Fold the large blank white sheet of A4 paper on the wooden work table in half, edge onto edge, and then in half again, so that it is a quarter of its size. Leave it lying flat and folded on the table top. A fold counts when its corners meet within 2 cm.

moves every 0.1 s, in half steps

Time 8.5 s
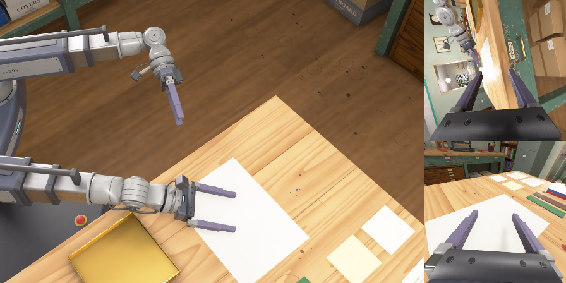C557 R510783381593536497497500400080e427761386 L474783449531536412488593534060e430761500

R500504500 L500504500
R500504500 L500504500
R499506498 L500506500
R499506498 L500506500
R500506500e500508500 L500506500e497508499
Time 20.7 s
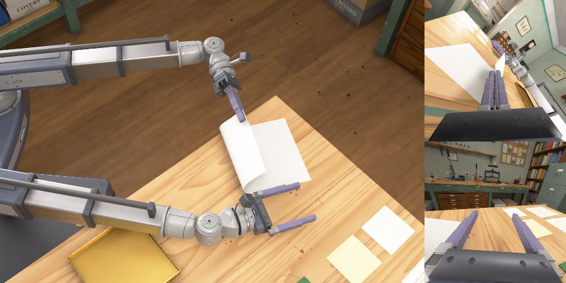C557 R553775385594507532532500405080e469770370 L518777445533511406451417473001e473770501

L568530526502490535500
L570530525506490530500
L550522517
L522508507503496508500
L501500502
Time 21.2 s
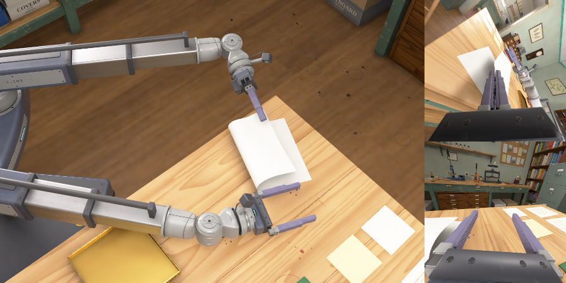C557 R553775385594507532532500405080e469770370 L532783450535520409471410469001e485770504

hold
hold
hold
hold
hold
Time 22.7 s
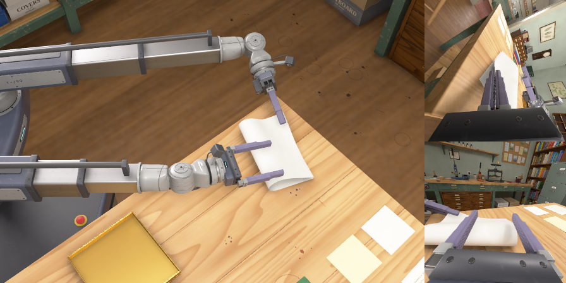C557 R536776419596509528528500404080e452770398 L545789452531530410482409463001e501770505

R451504591499502503500
R463524559496502512500
R476546526495500521500
R483558500494500526500
R480560492492500527500
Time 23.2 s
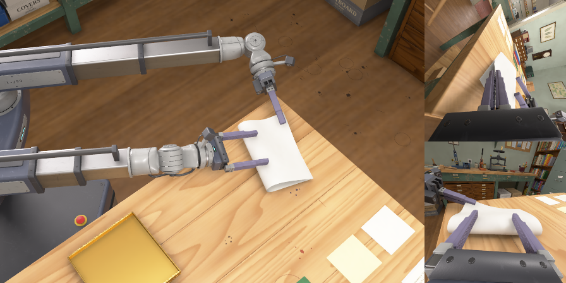C557 R528785428594523527527500404080e445770409 L545789452531530410482409463001e501770505

R476550490492500524500
R474540491495500521500
R478530493496500515500
R485520496497500509500 L497498499500500500513
R491510497499500506500
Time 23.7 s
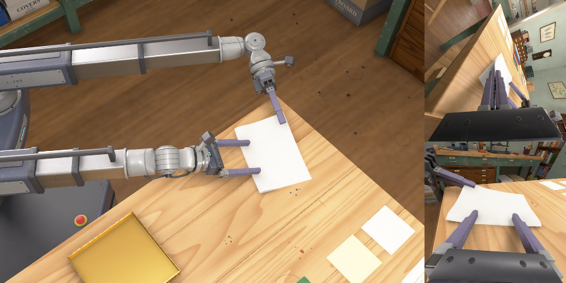C557 R524792427590535525527500404080e443770409 L545789452531530410482409463001e501770505

hold
hold
hold
hold
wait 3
L495494511497500499500
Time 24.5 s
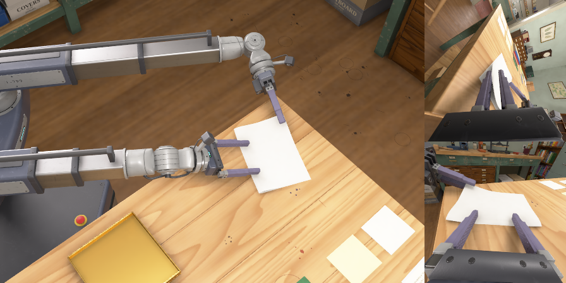C557 R523793427590536525527500404080e442770408 L545789452531530410482409463014e501770505

L490486528496500498500
R498494501501500497500 L483478550491500497500
R498480501502500492500 L476472565488500496500
R500466500504500485500 L474468568487500495500
R499458498505500482500 L476466567487500495500
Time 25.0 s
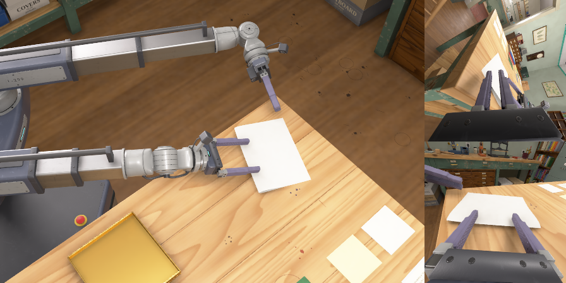C557 R523791427591532526527500404080e441770408 L542786462532524408480407469014e497770516

R499468498505500487500 L483476546491500497500
R499482498 L491486523
hold
hold
hold
hold
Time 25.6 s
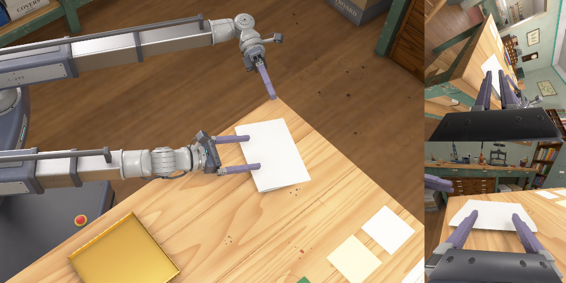C557 R524786427593525527527501404080e440770408 L539782469532518407478406474014e495770522

R489496522499500498480
R477496545 L497496499501500497500
R468502560498498501500 L493496497505504482500
R471510556497498507500 L488494496510510464500
R480526538496500512500 L481492494516516446500
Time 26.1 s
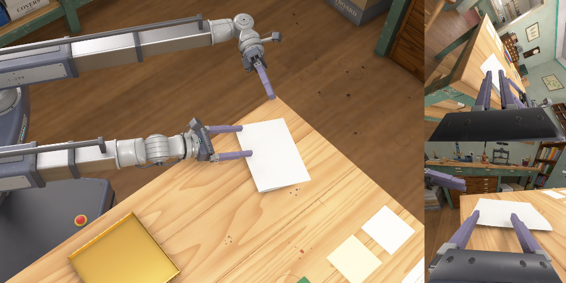C557 R519787436593526527528500404073e436770415 L538782469532518407468410472014e494770521

R490538517495500518500 L477492494519520432500
R498532501496500515500 L474492494520520426500
R499520498497500509500 L474492494519520424500
L474492494519520422500
R497500499 L474492494518520423500
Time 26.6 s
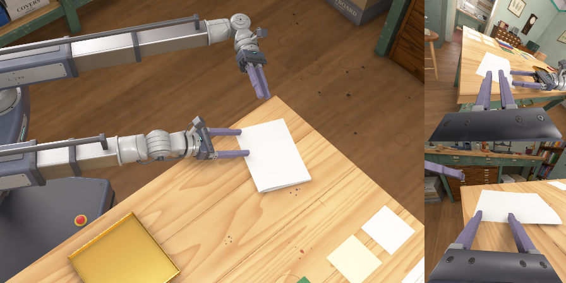C557 R518793438590536525527500404060e437770418 L532780468526516405415456470014e492770521

R499484498503500493500 L474494494518520423500
R501468494504498485490 L473494492518520423500
R507468471504500485490 L473494492517518421500
R514478442502500492476 L470496491517518421500
R520490423 L470498491515518422500
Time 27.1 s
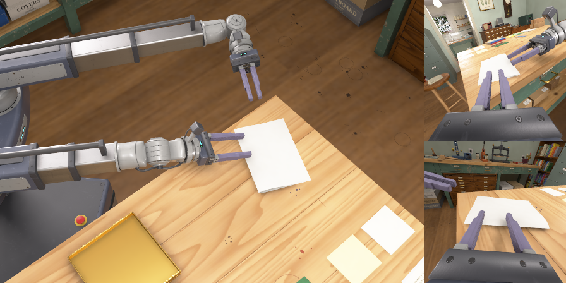C557 R520788432592528527528500404050e437770413 L525780466520515403404520483014e489770521

R523496419 L467498491515520422500
R522502422499500503500 L467498491515520422500
R521508428499500506500 L464498490514520421500
R513518452497500509500 L463498491512518422500
R504524478496500512500 L462496490512518422500
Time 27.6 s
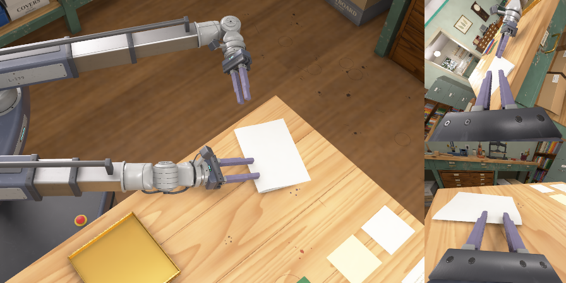C557 R524790416591531527528500404036e442770399 L518780464515514402430572500014e484770519

R499520496497500509500 L460496491511518420500
R497512499497500507500 L462498490511520420505
L460498491509520421500
R497502499 L462498490508520422500
R499502498499494503500 L462498490507518421500
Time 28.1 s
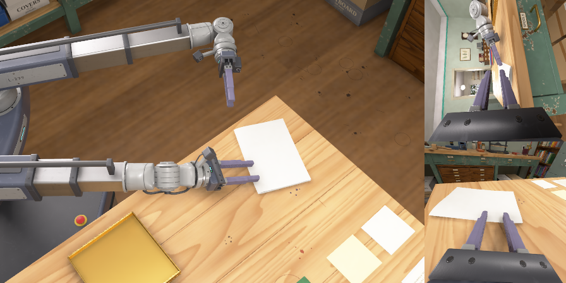C557 R524793416590535526528500404036e443770399 L508779462508514401497599514019e479770518

R496502498499488503500 L461498488507518421500
R494502495499478503500 L462498490507518421500
R493502493498468501500 L464500490505520422507
R492502491498464501500 L464500490504520420500
R493502493498462501500 L467500491504520420500
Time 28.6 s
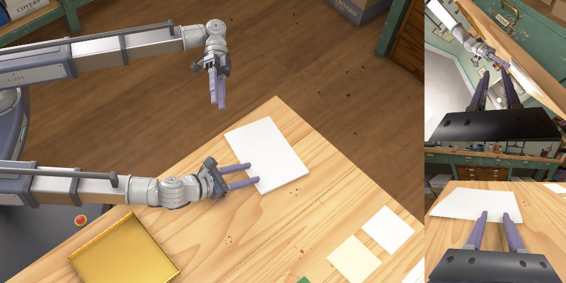C557 R523793415583535543545500411036e446770390 L500779460503514401555583514026e474770516

R491502494498462501500 L467498491502518421500
R490502492498462501500 L470498491501518420505
R490502492498462501500 L473498492499518421500
R492502491498462501500 L477498494499520421500
R493502493498462501500 L479498495498520419500
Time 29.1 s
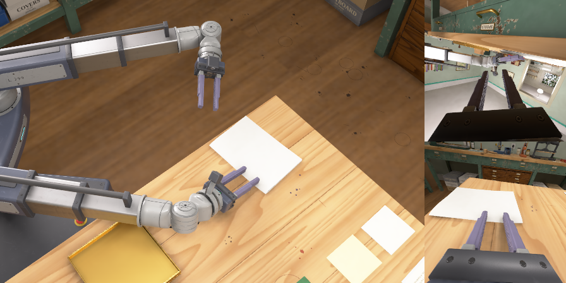C557 R521793413565535568572500431036e455770376 L492780458497514401597524500031e470770514

R492502491498464501500 L482498495497518420506
R490502492498464501500 L485502496497518420500
R490502492497462499500 L488506496499520421506
R491502494497462499500 L491512497502520421500
R492502491498462501500 L491520497504522420506
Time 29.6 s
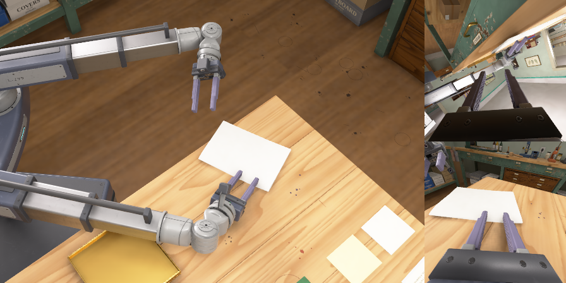C557 R520793412545535582588500452036e467770366 L490781457492517402593466486043e470770513

R492502491498462501500 L489528498505522422500
R492502491500462500500 L491534497508524422507
R491502494497462499500 L492538498509526424500
R491502494497464499500 L494538499510528426503
R493502493497470499500 L497532499508524437500
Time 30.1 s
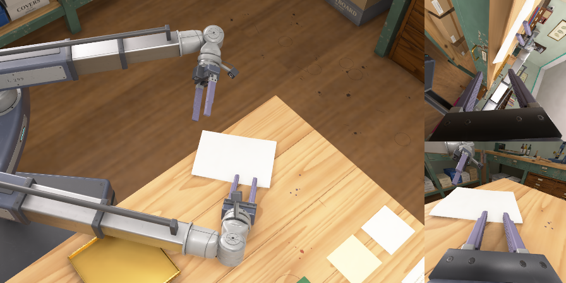C557 R518793410518535592598500481036e482770359 L488789457486530405550420468059e472770511

R496502493498478501500 L497522499505520453500
R497502495 L499512498504510473500
hold
hold
hold
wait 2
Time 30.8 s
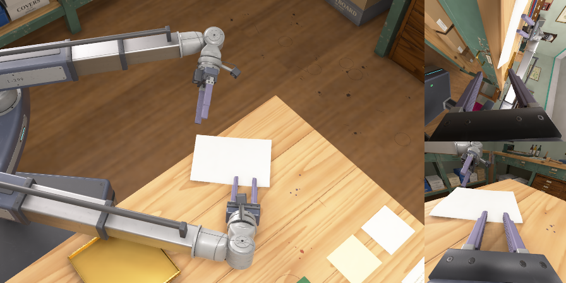C557 R517793410509535593600500490036e487770357 L488793456486535407528412462059e472770509

L499498481501502502500
L501498458
L498498436
L494496431500500500480
L494496441
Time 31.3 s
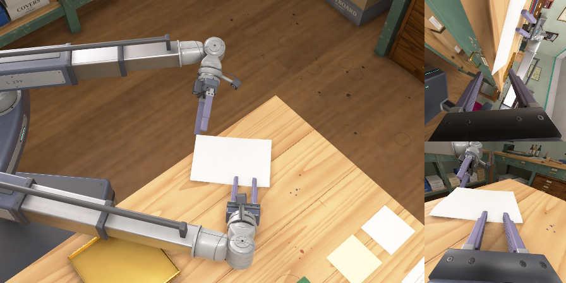C557 R517793409509535593600500490036e487770357 L487793446484535408528412462059e472770501

L496496459
L498498479
hold
L499498498
L497498499500500500460
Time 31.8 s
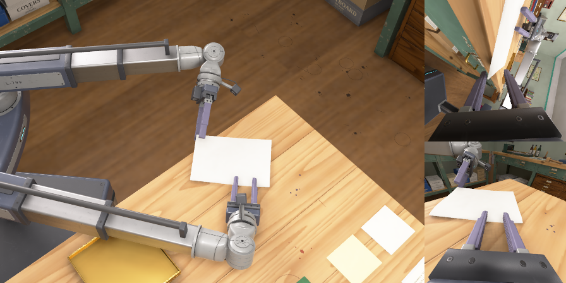C557 R517793409509535593600500490036e487770357 L487792441484535408529412462035e472770496

hold
L500498500
hold
hold
hold
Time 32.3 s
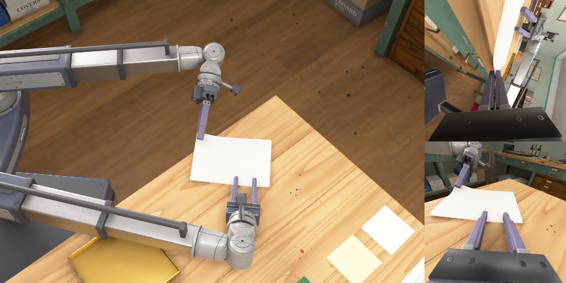C557 R517793409509535593600500490036e487770357 L487792441484535408529412462001e472770496

hold
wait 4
L500488500497498509500
L500476500495496521500
L503464501490494531500
L506456498486492533500
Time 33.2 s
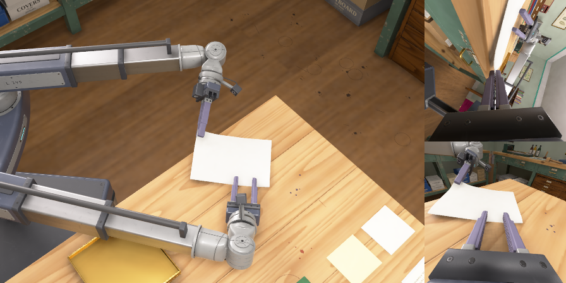C557 R517793409509535593600500490036e487770357 L487788441483528406542415467001e473770497

L509452499486492536500
L513452498486492536500
L517456496487492538500
L519458497490490538500
L521464495490490538500
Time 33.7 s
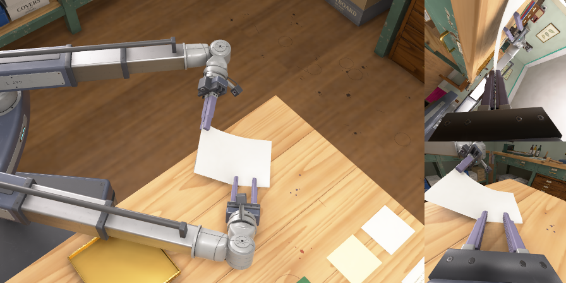C557 R517793409509535593600500490036e487770357 L491779440483514402566428478001e476770498

L523466494493492539500
L524470493493494539500
L525474495495494539500
L525478495497494538500
L525480495498494540500
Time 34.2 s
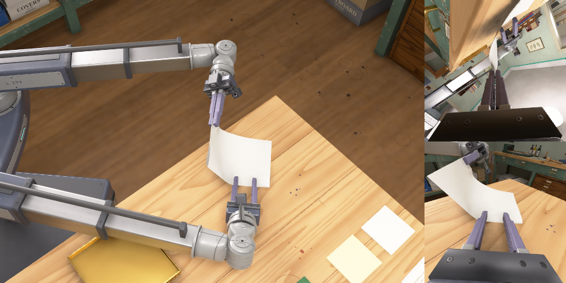C557 R517793409509535593600500490036e487770357 L497773438487503401588455487001e480770498

L524482493498494540500
L524484493498494540500
L525488495500496539500
L525490495501496540500
L525490495501498540500
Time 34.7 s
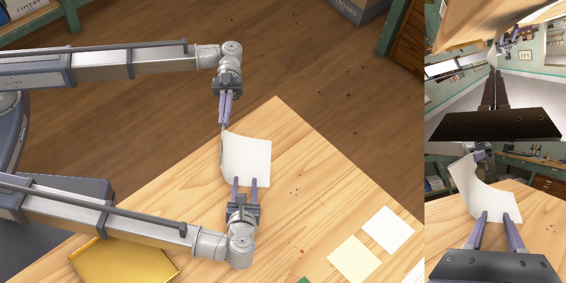C557 R517793409509535593600500490036e487770357 L504770437490499400599487490001e484770497

L525492495501498540500
L527494496503500539500
L527496496504500541500
L525498495504500541500
L524498496504500541500
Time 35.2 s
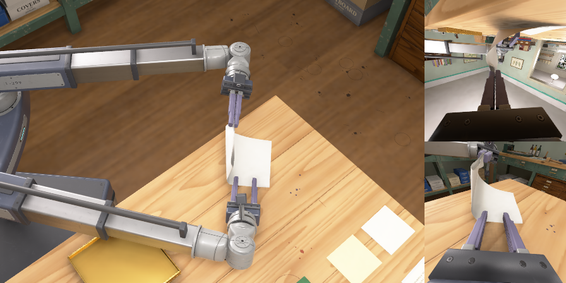C557 R517793409509535593600500490036e487770357 L510769436491498400597521491001e490770496

L524500496505502540500
L524502496505502540500
L525502495507502539500
L525502495507502539500
L527504496507502539500
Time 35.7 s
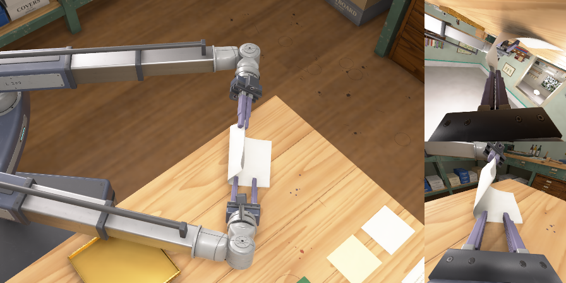C557 R517793409509535593600500490036e487770357 L516770435490499401585553491001e497770495

L527506496510502539500
L527510496510502539500
L525510495511502538500
L525512498511500538500
L523514499511498538500
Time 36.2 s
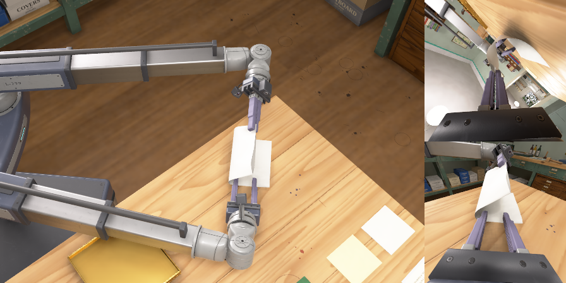C557 R517793409509535593600500490036e487770357 L522773434488503401565575495001e505770495

L523516501513496537500
L522518500513494537500
L520518501514494539500
L518520502514494539500
L517520503515492536500
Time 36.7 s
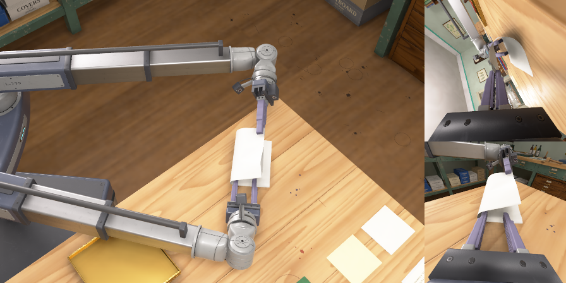C557 R517793409509535593600500490036e487770357 L528778435490512401535593507001e509770495

L516522502515492536500
L513522501515492536500
L513522501516494538500
L511524502516494538500
L510524500516496538500
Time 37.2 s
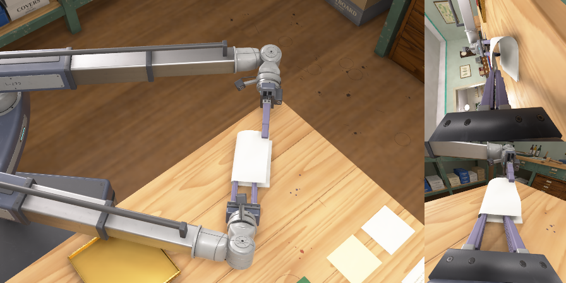C557 R517793409509535593600500490036e487770357 L531783435491520402508598519001e512770494

L508524502518498536500
L508524502518498536500
L507524503519496535500
L504524502518496534500
L502520503515496526500
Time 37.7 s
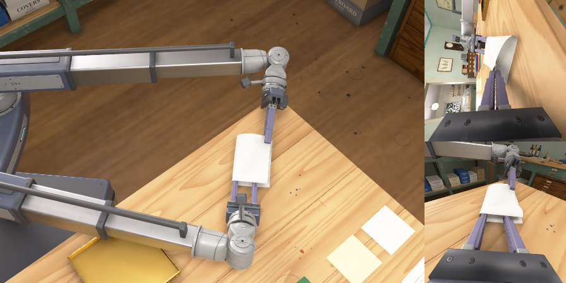C557 R517793409509535593600500490036e487770357 L533790435485531406475591534001e517770493

L501514502511498519500
L501506502507498510500
hold
R497496499501500497500
R498490497503500498500
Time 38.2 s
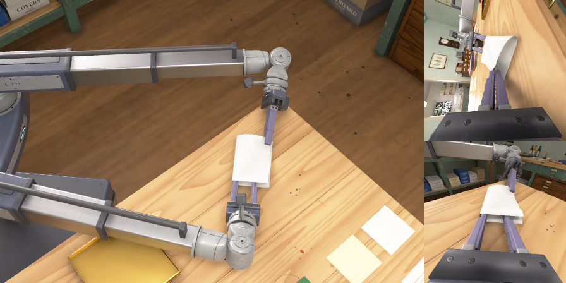C557 R517792409510535593599500490036e487770357 L533791435483533407469588537001e518770492

R497488478
R495490460503500501500
R494490456504500499500
R496486469506500498500
R499470484513500498500
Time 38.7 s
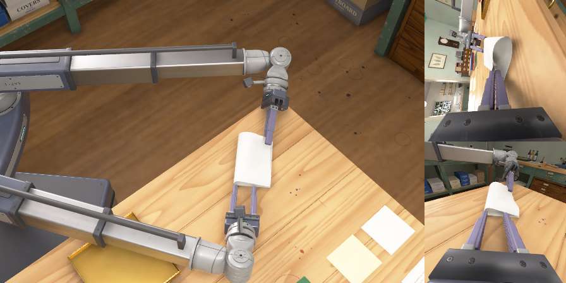C557 R517790402510531595599499490036e486770350 L533791435484533407469588537001e518770492

R498450497523498499500
R498438504529498497500
R503440512528500498524
R521458534518502498500
R538482552
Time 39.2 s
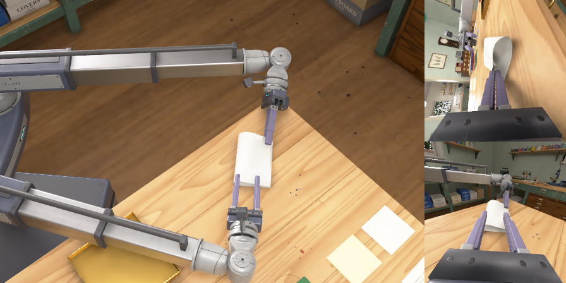C557 R519779405510513599599500490042e488770350 L533791435484533407469588537001e518770492

R533510548496500501500
R517532529487500502500
R502546513478500503500
R499554506475500502500
R497548499477500501500
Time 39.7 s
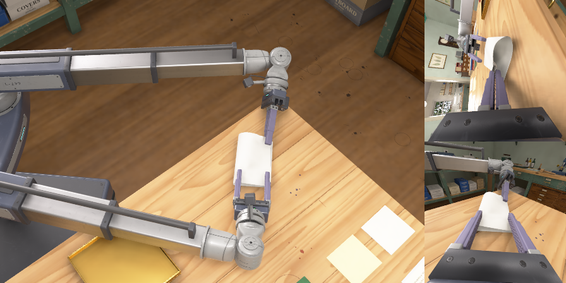C557 R522787411510528596600500490060e492770357 L533791435484533407469588537001e518770492

R499540498481500501500
R499528498486500500500
R500520500491500501500
R497510499496500501500
hold
hold
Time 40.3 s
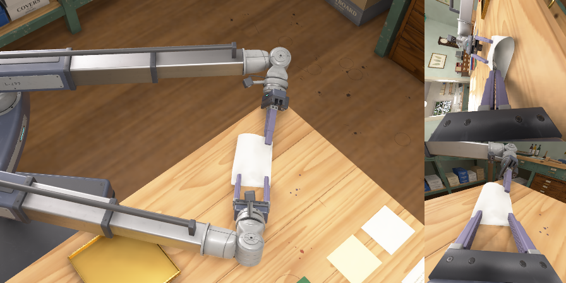C557 R522792411509536593600500490060e492770359 L533791435484534407470588537001e518770492

hold
L498492501496500501500
L498486501494500502511
L498486501494500502500
hold
hold
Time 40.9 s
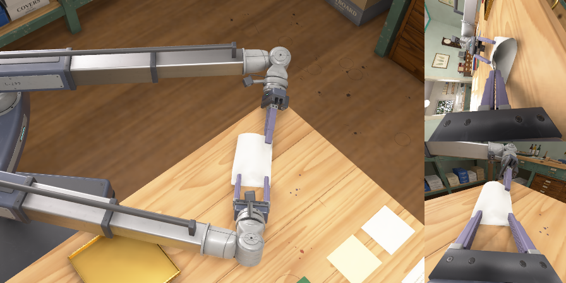C557 R522792411509536593600500490060e492770359 L533789435484531406469589534003e518770492

hold
hold
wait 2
L499496503
L502492513497500499500
L504488531494500502500
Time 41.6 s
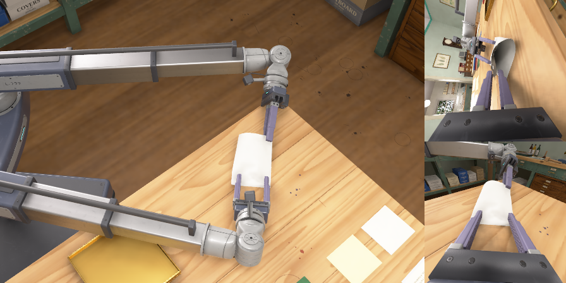C557 R522792411509536593599500490060e492770359 L533789436484530406469589534012e518770494

L509480552491500501500
L508474562489500505495
L496466558487498523500
L480460542489496544487
R499504498497500499500 L471460525492496556500
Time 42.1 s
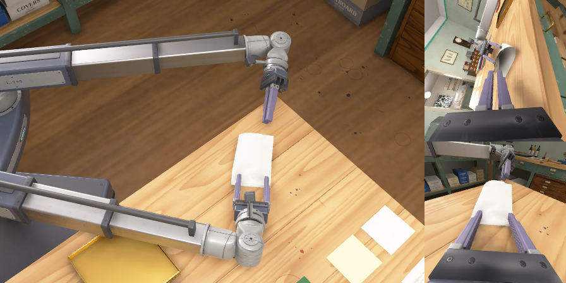C557 R522792411509535593599500490060e492770358 L532782449481518403452584525003e520770506

L467464512497498560500
L467474498503498561500
L468480488507498560500
L467486469509500559500
L466488453510500558500
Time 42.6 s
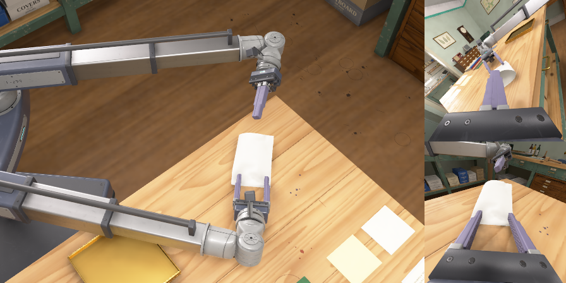C557 R522792411509536593599500490060e492770358 L525777447476511404417549527000e515770505

L463492438513500559500
L463500428515500558500
L465516417521500549500
L470532414526500535500
L475538420526498524500
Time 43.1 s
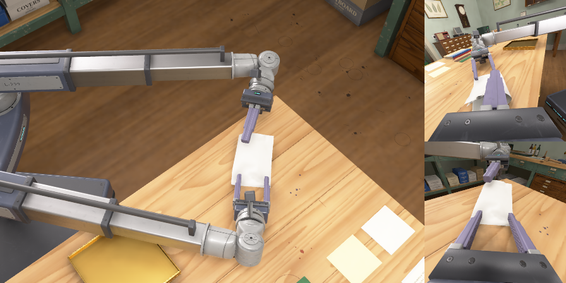C557 R522792411509536593599500490060e492770359 L517780428471516406405508531000e510770489

L481538433524498518500
L486542459523498506500
L491548480523500499500
L495542496520500494500
L497530502514500495500
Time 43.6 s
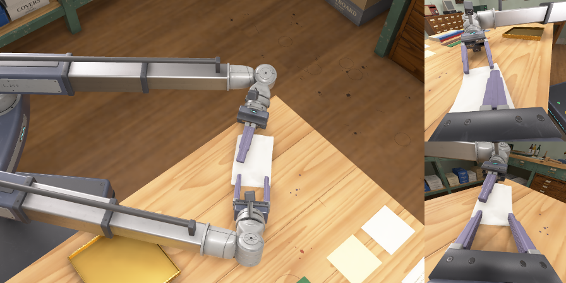C557 R522792411509536593599500490060e492770359 L514790421471532410405500530000e507770478

L500516517
L502506532
L504502545500496500500
L505500554500490500500
L506500559500484500500
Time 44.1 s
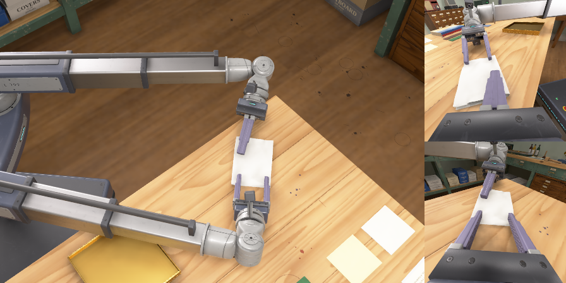C557 R522792411509536593599500490060e492770359 L515792430475534409403500526000e506770485

L506500559500482500500
L506500559500482500500
R499502498499500498500 L504500555500484500500
R497490499504500499500 L501500538500488500500
R497476499511500498518 L500502514502494499500
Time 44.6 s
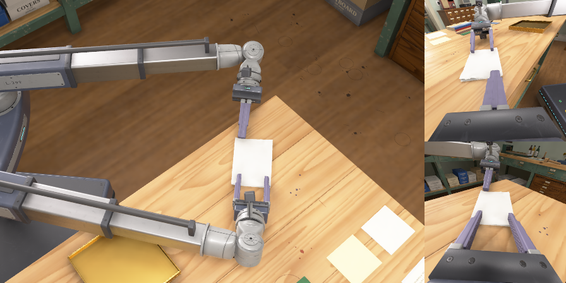C557 R522792411510534594599500490060e492770358 L516792442487535407401500514000e499770497

R498466501516500499500 L501502502
R499464498516500499500
R494478492
R487496485502500499500
R488518486490500500500
